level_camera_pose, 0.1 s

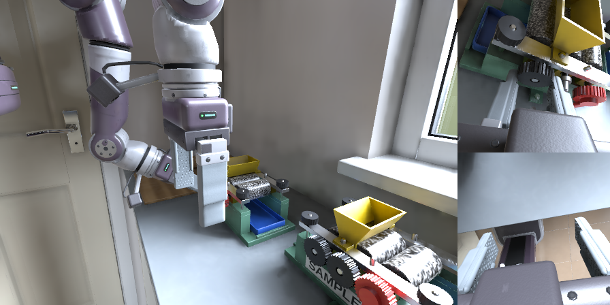R -43 136 269, 0 100 1, 47 1 -88, 94. L -61 236 501, 81 54 22, 45 -34 -82, 37. Base. Camera 304, 0 28 96, 100 0 0
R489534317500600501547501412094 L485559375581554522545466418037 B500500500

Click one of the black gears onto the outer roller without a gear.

R490534318500600501547501412094 L488559377581553523546466418027
